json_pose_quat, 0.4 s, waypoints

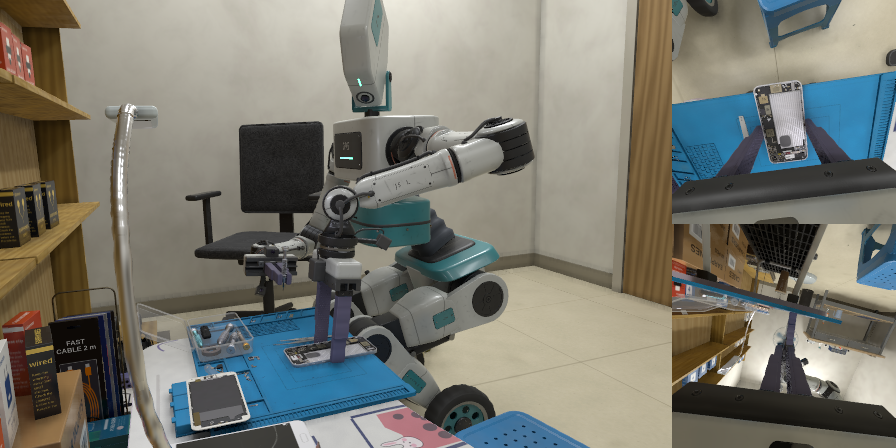R 386 208 80, 1 100 0, -99 0 -10, 9. L 369 469 16, 12 0 -99, -2 100 0, 77. Camera 631 1286 373, -32 -93 -16, -94 33 -3
{"right": {"position": [0.386, 0.208, 0.080], "rotation": [0.525, -0.524, 0.476, 0.472], "gripper": 0.009}, "left": {"position": [0.369, 0.469, 0.016], "rotation": [0.062, -0.011, 0.998, 0.001], "gripper": 0.077}}

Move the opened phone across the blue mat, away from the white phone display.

{"right": {"gripper": 0.000}, "left": {"position": [0.368, 0.468, 0.024], "gripper": 0.067}}
